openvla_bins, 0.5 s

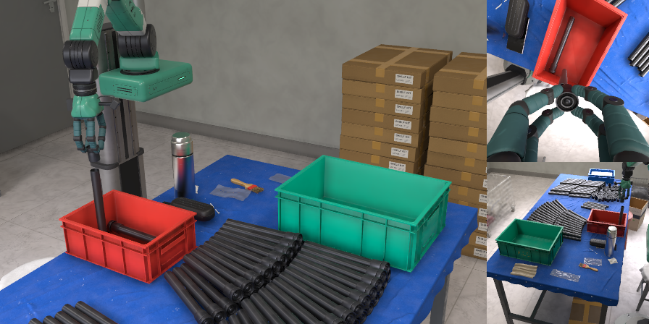R -406 -40 1645, 2 93 37, -12 37 -92, 12, tips 19 -14 145, 18 13 145, -18 12 145, -18 -13 145. Camera 1642, -3 -92 -39

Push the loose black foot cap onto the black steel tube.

115 118 135 131 150 137 0 128 127 128 128 129 128 128 129 128 128 127 128
